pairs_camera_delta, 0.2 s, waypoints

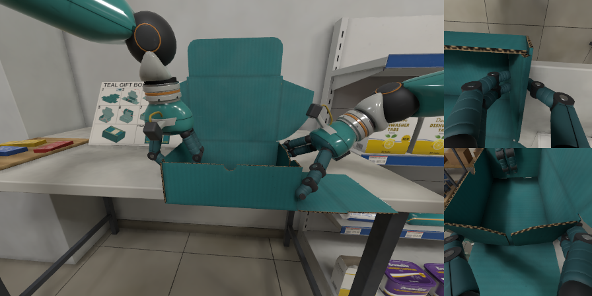R 129 48 358, -80 56 22, 5 -31 95, 126, tips 0 -94 134, 12 75 145, -12 72 146. L -90 47 354, 7 89 45, -99 2 10, 18, tips 0 17 144, 12 -19 146, -12 -18 146. Base. Head 5 18. Camera 191, 0 -95 -30

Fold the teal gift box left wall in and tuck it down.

R: position x=+3 y=+7 z=-3 rotation rx=-1.0 ry=-0.2 rz=-1.1 thumb thumb_x=+0 thumb_y=+22 thumb_z=+11 index index_x=+0 index_y=-18 index_z=+6 middle middle_x=+0 middle_y=-15 middle_z=+4 | L: position x=-4 y=+5 z=+1 rotation rx=-0.5 ry=+0.1 rz=-0.4 grip=-17 thumb thumb_x=+0 thumb_y=-12 thumb_z=-4 index index_x=+0 index_y=+11 index_z=-3 middle middle_x=+0 middle_y=+13 middle_z=-4 | base forward=+0 left=+0 turn_left=+0.0
